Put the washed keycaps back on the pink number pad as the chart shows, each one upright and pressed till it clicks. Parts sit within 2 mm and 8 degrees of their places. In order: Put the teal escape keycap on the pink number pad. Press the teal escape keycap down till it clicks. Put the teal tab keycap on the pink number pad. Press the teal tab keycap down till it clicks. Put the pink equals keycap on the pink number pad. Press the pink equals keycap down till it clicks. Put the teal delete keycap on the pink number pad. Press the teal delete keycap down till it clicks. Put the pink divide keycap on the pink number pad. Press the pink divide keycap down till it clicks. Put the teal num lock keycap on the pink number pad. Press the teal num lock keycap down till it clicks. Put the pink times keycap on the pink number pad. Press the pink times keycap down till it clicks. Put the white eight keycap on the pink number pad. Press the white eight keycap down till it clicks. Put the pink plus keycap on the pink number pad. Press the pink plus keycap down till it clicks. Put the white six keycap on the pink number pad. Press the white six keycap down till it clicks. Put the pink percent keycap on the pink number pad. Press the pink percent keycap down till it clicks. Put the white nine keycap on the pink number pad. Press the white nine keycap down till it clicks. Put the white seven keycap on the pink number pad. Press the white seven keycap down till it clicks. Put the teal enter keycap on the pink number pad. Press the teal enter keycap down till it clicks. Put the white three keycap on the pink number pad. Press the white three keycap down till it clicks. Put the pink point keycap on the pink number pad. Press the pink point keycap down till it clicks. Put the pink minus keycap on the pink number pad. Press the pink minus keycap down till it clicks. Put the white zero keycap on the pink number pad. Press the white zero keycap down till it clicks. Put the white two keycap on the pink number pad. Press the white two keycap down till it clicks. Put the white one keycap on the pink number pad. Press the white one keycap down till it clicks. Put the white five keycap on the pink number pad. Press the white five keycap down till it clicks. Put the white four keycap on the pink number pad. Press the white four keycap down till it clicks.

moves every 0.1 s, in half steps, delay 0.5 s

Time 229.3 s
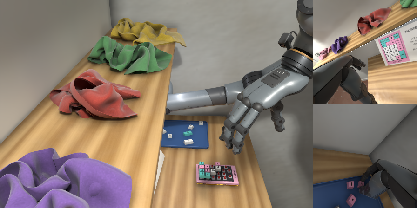C528 R482671531500600500438500579002t517533624i525559626m506544575r487540566e584609488 L544579370501600500595499532096t517513622i529394623m506393625r482393621e609542298

R500498500
R500488500
R500476500
R507476494
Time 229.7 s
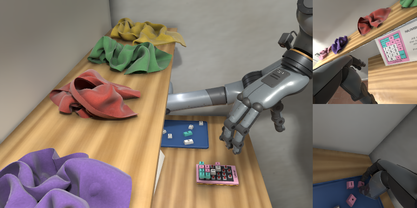C528 R482671531500600500438500579003t517532624i525559625m506544573r487540565e584609488 L544579370501600500595499532096t517513622i529394623m506393625r482393621e609542298

R515480484500496500500
R532482468500490500500
R550480448500486500500
R570480427500484498500
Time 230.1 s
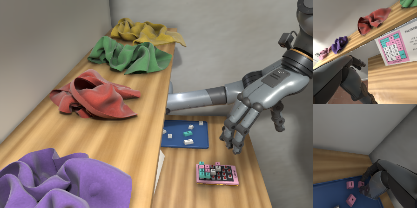C528 R482670531500600500438500579003t516533624i525560625m506544572r487540565e584609488 L544579370501600500595499532096t517513622i529394623m506393625r482393621e609542298

R581482412500480498500e596538509
R585486403500478498500e598532507
R586490399500478500500e594526500
R584494397501478506500e598522491
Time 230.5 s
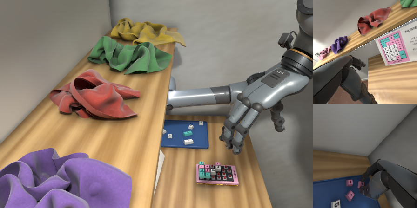C528 R487665526500600500435500576003t516533623i525560625m506544572r487540565e595615491 L544580370501600500595499532096t517513622i529394623m506393625r482393621e609542298

R583498396505478511500e603516485
R583500392505478515500e604508481
R580500390504478518500e602502478
R576502389504478520500e597496476
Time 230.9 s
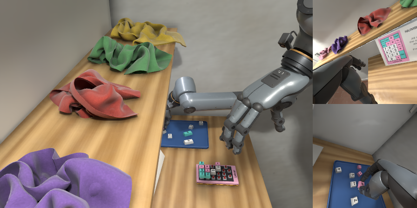C528 R504661507500600501424499565003t516533623i525560625m506544572r487540565e616622492 L544579370501600500595499532096t517513622i529394623m506393625r482393621e609542298

R572506390504478518500e589492474
R560508401502480516500e572490476
R547510416501484512500e553490480
R532510440499488506500
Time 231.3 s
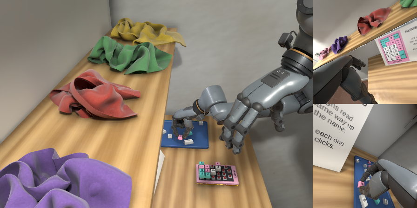C528 R524660482488599504414487550003t516533623i525560625m506544572r487540565e638624488 L544579370501600500595499532096t517513622i529394623m506393625r482393621e609542298

R518508463498492502500
R509506484
hold
R500502498
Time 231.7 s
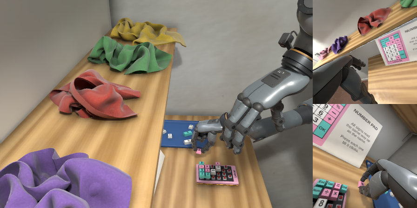C528 R536661463476597504411477539003t516533623i525560625m506544572r487540565e654623483 L544579369501600500595499532096t517513622i529394623m506393625r482393621e609542298

L500500500
hold
hold
R502508500
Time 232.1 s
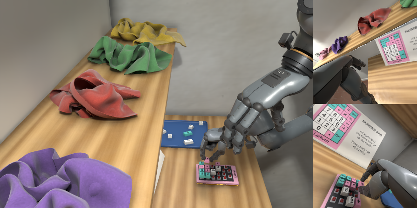C528 R539662456474597503410475535003t516533623i525560625m506544572r487540565e656622482 L544579370501600500595499532096t517513622i529394623m506393625r482393621e609542298

R502514500500502500500
R502518500
R500514500
R500508500
R500504500
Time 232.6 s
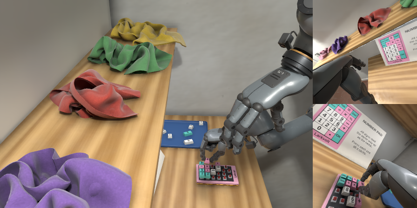C528 R539664456474597503410475535003t516533623i525560625m506544572r487540565e656622481 L544580370501600500595499532096t517513622i529394623m506393625r482393621e609542298

hold
hold
Rt501501500
Ri500499500
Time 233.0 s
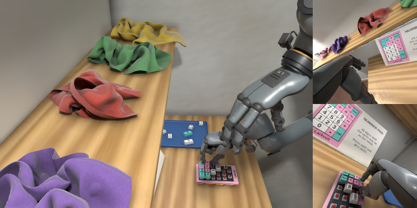C528 R539666456474597503410475536002t516533623i525560625m506544572r487540565e657622480 L544579370501600500595499532096t517513622i529394623m506393625r482393621e609542298

Rt500499500i500501500
Rt500499500i500502500
Rt500497500i500502500
Rt500496500i500503500
Rt500495500i501504500
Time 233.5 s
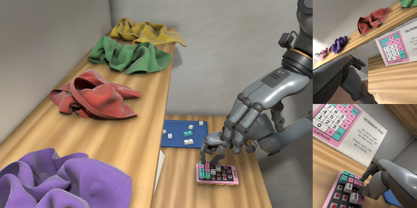C528 R539666456474597503410475536003t516533624i525560625m506544572r487540565e657622480 L544579370501600500595499532096t517513622i529394623m506393625r482393621e609542298

Rt500495500
Rt499495500i500503500
hold
Rt499495501
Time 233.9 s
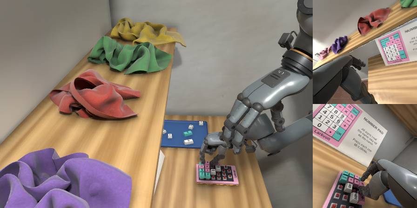C528 R539666456474597503410475536006t517531623i525562625m506544572r487540565e657622480 L544580370501600500595499532096t517513622i529394623m506393625r482393621e609542298

hold
R500496500
R500484500500500498500
R494474501499500496500
R481480506499500496500t500500501m500500501
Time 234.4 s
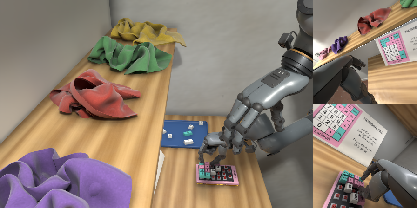C528 R539666456474597503410475536010t516529623i525566625m506544572r487540565e656622480 L544580370501600500595499532096t517513622i529394623m506393625r482393621e609542298

R471492508499500496500t501503500i500499500m500500502r500500501
R479506507r500500502
R490514502
R500526500m500500501
R502534500
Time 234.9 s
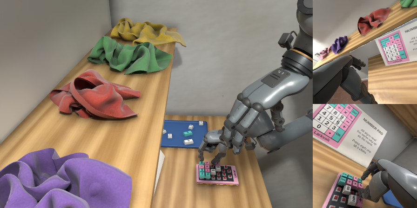C528 R538663456476597502410477536014t516525624i525566625m506544572r487540565e654623481 L544579370501600500595499532096t517513622i529394623m506393625r482393621e609542298

R502534502502500498500e498500502
hold
Rt500494502
Rt501493502
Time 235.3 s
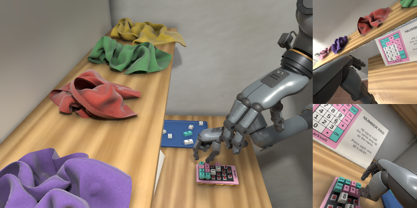C528 R534664457477597502409478536010t516528624i525565625m506544574r487540566e651624481 L544579370501600500595499532096t517513622i529394623m506393625r482393621e609542298

R495524505t501492502
R495504505
R493482506502502500500t500491503
R490474512500508498500t500491503
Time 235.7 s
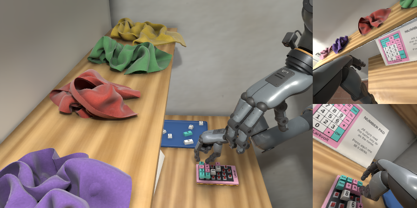C528 R535665457477597502409478535005t517533622i525565625m506544575r487540566e651624481 L545579369500600500595500532096t517513622i529394623m506393625r482393621e609542298

R489478523499516496500t499495501
R479484546498526492500t500502499
R465490573497538486500t500505499e441518484
R448494599494546481500e415520488
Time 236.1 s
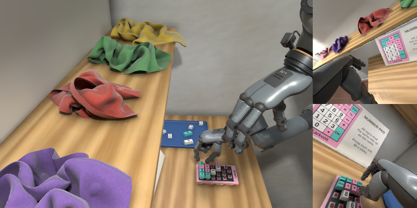C528 R535663458478598502409479536011t518527624i525565625m506544575r487540566e651624481 L544580370501600500595499532096t517513622i529394623m506393625r482393621e609542298

R438498616491548477500t500503499e398516492
R435500621492544481500e395506499
R436502621495538487500e402494509
R437508621499532494500e412486519
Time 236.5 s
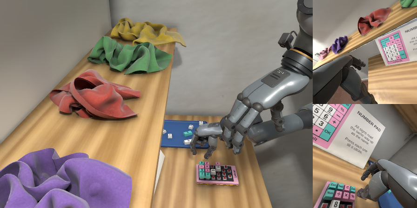C528 R531660465483599504414484549014t517524624i525565625m506544575r487540566e643627478 L544579369501600500595500532096t517513622i529394623m506393625r482393621e609542298

R438512616500526500500e421480524
R445518602500518502500
R455520582502510502500
R469518554502504502500
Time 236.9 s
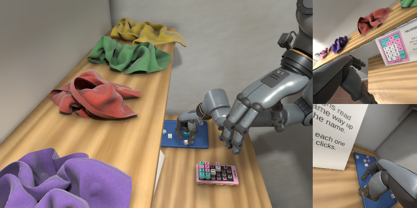C528 R518660489499600501434499575010t517528623i525565625m506544575r487540566e622629478 L544580370501600500595499532096t517513622i529394623m506393625r482393621e609542298

R484514530502502502500
R495506513
hold
hold
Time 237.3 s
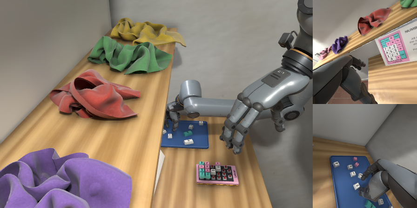C528 R506663513501600499448501585010t517528623i525565625m506544575r487540566e607624483 L544579370501600500595499532096t517513622i529394623m506393625r482393621e609542298

hold
R494512501
R490522502500498500500
R492526502
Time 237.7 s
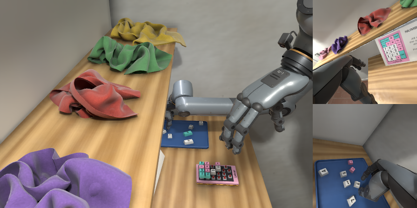C528 R503666518500600500449500586010t517528623i525565625m506544575r487540566e605623483 L544579370501600500595499532096t517513622i529394623m506393625r482393621e609542298

R496524501
R500516500
hold
hold
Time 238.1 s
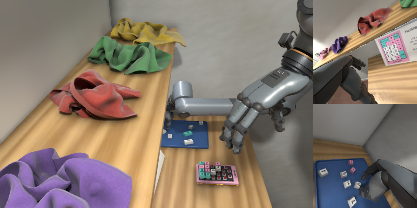C528 R502669519500600500449500586010t517528623i525565625m506544575r487540566e604623483 L544579370501600500595499532096t517513622i529394623m506393625r482393621e609542298

R502500500
Rt500501500i500497500
Rt500504500i500495500
Ri499495500
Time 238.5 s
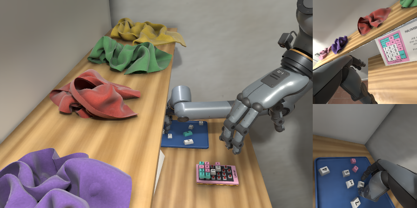C528 R501671519500600500449500586010t517528623i525565625m506544575r487540566e603623483 L544579370501600500595499532096t517513622i529394623m506393625r482393621e609542298

Rt499504500i499494500
Rt499503500i499494500
Rt500501500i500497499
Rm500500499r500500499
Ri500499499m500500498r500500498
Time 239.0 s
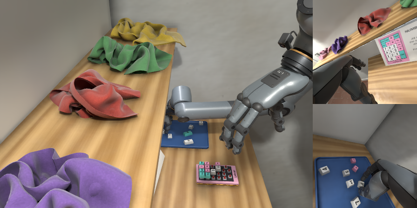C528 R501671519500600500449500586004t517531623i525560625m506544575r487540566e604623483 L544579370501600500595499532096t517513622i529394623m506393625r482393621e609542298

hold
hold
R500498500
R500488500
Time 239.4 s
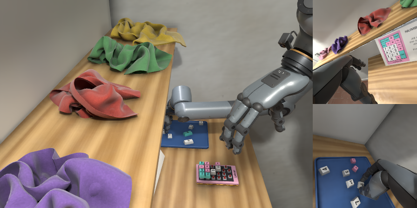C528 R501671519500600500449500586004t516531624i525558625m506544574r487540566e604623483 L544579370501600500595499532096t517513622i529394623m506393625r482393621e609542298

R500476500
R502480498500494500500
R503486495500484500500
R508488490500468500500
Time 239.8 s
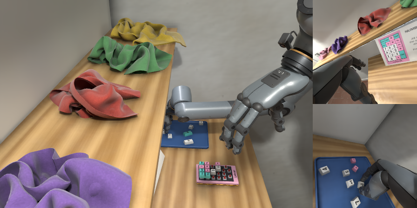C528 R502671519500600500449500586004t516531624i525559625m506544573r487540565e604623483 L544579370501600500595499532096t517513622i529394623m506393625r482393621e609542298

R512486481500454500500
R518484471500440500500e554494541
R522484462498430500500
R527486455498426498500
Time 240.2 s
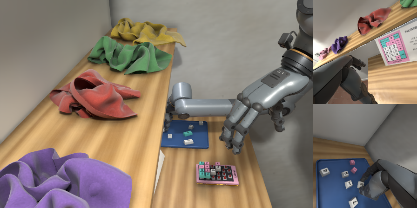C528 R502668518500600500444500583004t517531624i525559625m506544573r487540565e605623484 L544580370501600500595499532096t517513622i529394623m506393625r482393621e609542298

R528488453498424498500
R532490448498422500500
R533490444498424500500
R536492441497424505500
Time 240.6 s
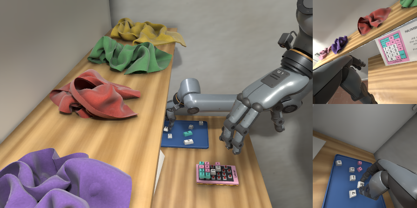C528 R505664512500600501415500552004t517531624i525559625m506544573r487540565e616622492 L544580370501600500595499532096t517513622i529394623m506393625r482393621e609542298

R540492438492424510500
R543494433488424513500
R545496427486422511500
R551498417486424509500
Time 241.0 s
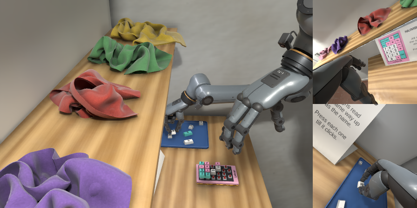C528 R513662499500600501400500491004t517531624i525559625m506544573r487540565e625616502 L544579370501600500595499532096t517513622i529394623m506393625r482393621e609542298

R555498408485426507500e496490509
R559500397483432506500
R563502394482442504500
R557504404486458501500
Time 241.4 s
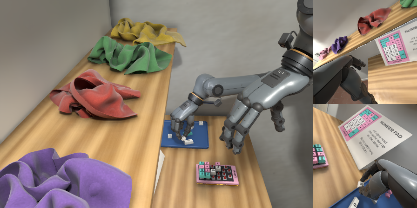C528 R522661484493599491421489439004t517531624i525559625m506544573r487540565e631607511 L544579370501600500595499532096t517513622i529394623m506393625r482393621e609542298

R546506420490472500500
R533506444494486499500
R519504467498494498500
R509504486
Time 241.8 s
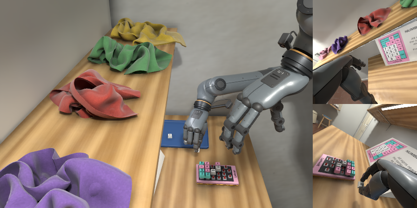C528 R533661465494598479453479414004t517531624i525559625m506544573r487540565e631607512 L544580370501600500595499532096t517513622i529394623m506393625r482393621e609542298

hold
hold
hold
R500506500500504500500
